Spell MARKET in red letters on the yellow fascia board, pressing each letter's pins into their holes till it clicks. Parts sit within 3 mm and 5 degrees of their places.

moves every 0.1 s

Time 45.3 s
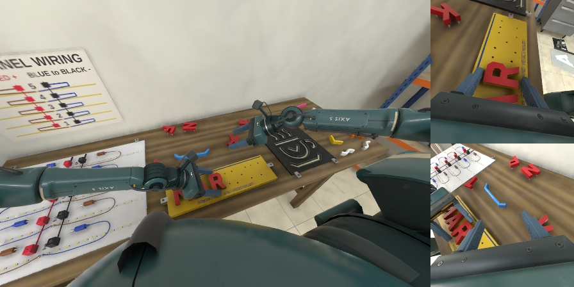C545 R517598352422560519524500597077e616542298 L500619318575561527534500406077e397555275 E480546

L500500500e494536482
Le497537481
L501500500e500538480
Le503537480
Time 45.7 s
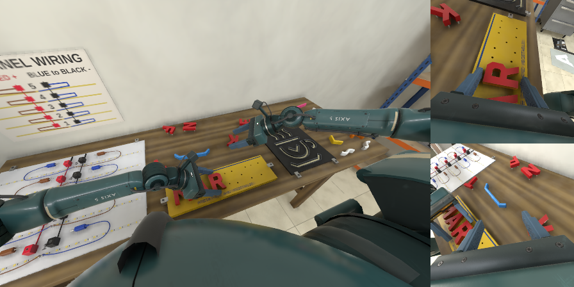C545 R517598352422560519524500597077e616542298 L501619318575561527534500406077e395570267 E480546

Le506536479
L500499500e509535479
Le513535479
R500501500500500500503 L501500500501501500500e515533480
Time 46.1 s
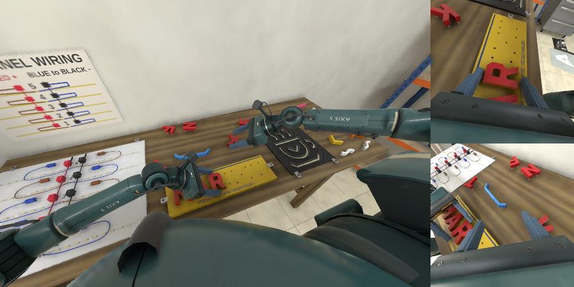C545 R517598352422560519524500597077e616542298 L501619318575561527534500406077e399585258 E480546

R504503505 L500493501e512521487
R511506512 L499482501500500500500
R518510519 L497471500500499500500
R523514524 L493465499500497500500
